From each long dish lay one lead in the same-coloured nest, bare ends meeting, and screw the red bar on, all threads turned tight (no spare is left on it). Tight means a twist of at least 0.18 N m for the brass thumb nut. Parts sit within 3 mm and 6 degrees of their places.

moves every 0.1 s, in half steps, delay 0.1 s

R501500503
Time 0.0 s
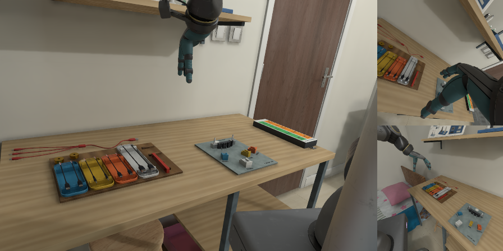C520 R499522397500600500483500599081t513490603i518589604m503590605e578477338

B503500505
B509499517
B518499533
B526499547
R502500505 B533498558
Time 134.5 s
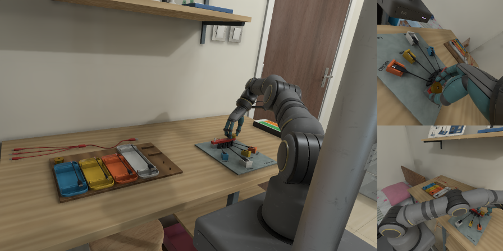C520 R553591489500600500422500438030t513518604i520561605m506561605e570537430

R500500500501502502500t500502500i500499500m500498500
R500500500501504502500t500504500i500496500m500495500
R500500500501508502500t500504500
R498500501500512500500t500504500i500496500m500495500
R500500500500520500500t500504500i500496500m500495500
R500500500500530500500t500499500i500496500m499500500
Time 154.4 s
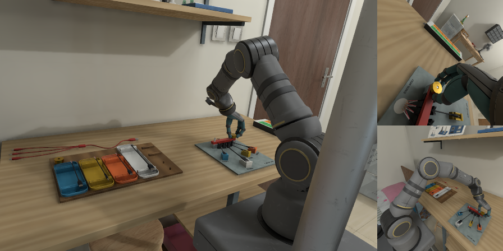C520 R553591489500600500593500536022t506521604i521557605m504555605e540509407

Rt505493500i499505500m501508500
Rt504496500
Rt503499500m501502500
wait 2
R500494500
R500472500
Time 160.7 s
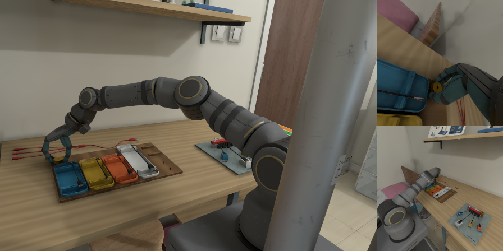C520 R409597423500600500401500487029t513519604i520560606m505560605e507536402

Rt500499500
hold
Rt500505500i500494500m500495500
hold
Rt500505500i500494500m500495500
Rt500504500i500494500
Rt500499500m500500499
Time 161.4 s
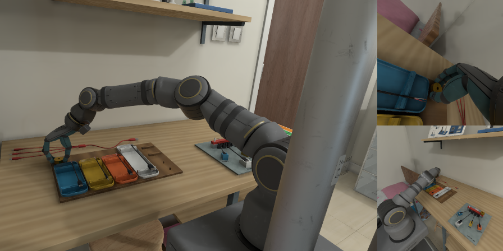C520 R409597423500600500401500487022t513522605i520555606m505556606e507536402

Rt500504499i500498499m500497499
Rt501509497i499497498m500496498
Rt501510498m500496499
Rm500496499
Ri499496499
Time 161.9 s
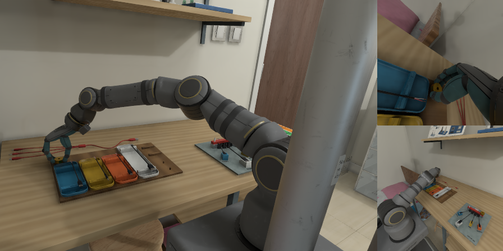C520 R409597423500600500401500487019t513523604i520553605m505556605e507536402

hold
hold
R501496502m500495498
R501492502
R501482502t500509498
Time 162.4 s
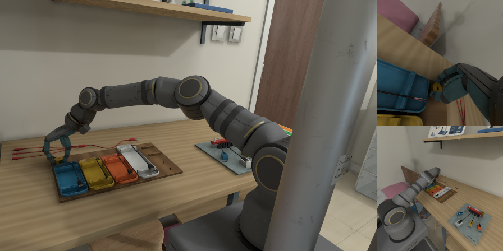C520 R409597423500600500401500487019t513523604i520553605m506555605e507536402

R501470502
R501460502
R502456499i500495499
R502462499t501510498
hold
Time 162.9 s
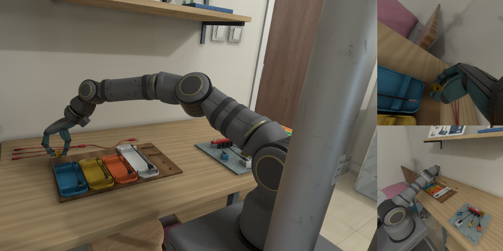C520 R409590423500600500401500487019t513523605i520553605m506555605e507533401

R501488502
Rt501511497m499494498
hold
hold
R512480505499496498500
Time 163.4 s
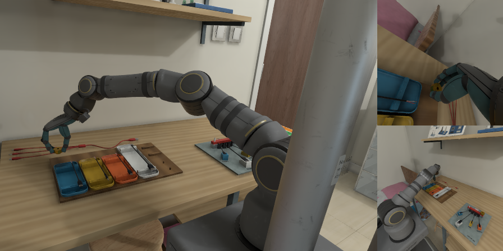C520 R408589423500600500401500487018t513523604i521553605m505555605e507533401

R526464512500492500500
R555460524500488500500
R581472536500486500500
R608486547500484500500
R622494554500482500500
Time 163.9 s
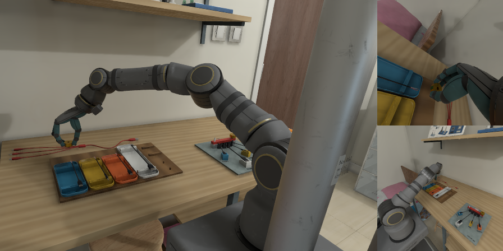C520 R417584427500600500402500481018t513523604i521553605m505555605e513529404

R632496556500482500500
R633498557500482500500
R636498557500482500500
R636498557499482498500e599496526
R636498560499480498500e595502522
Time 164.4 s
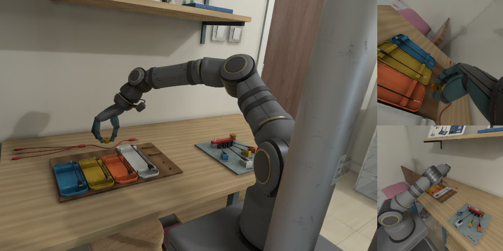C520 R444583438499600501405500469018t513523604i521553605m505555605e533522411

R636498560499480498500
R636498560500480500500
R634498559500482500500
R634500559500482500500
R633500557499482498500
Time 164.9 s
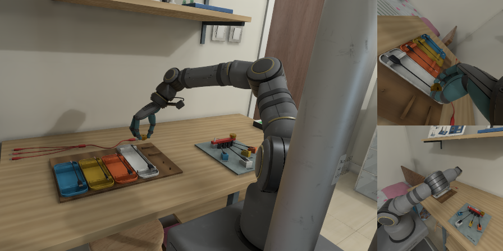C520 R474583451499600501411500455018t513523604i521553605m505555605e554522414

R634500559499482498500
R634498559499482498500
R634498559500482500500
R634498559500482500500
R633500557500480500500t499510497
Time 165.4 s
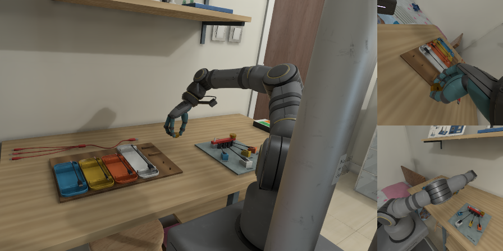C520 R498583461499600501416499445018t513523604i521553605m505555605e563525415

R632500556500480500500
R625500554499482498500
R613500549499484498500
R596500542499488498500
R577502534500490500500
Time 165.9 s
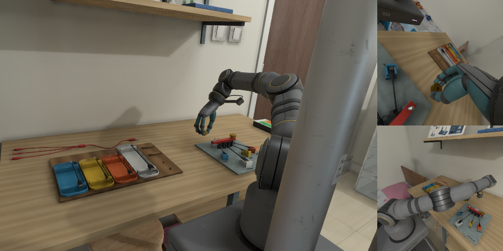C520 R524583472498600500424499435018t512523604i521552605m505555605e567531417

R555508524502492499500
R534514515502492499500
R519512507
hold
hold
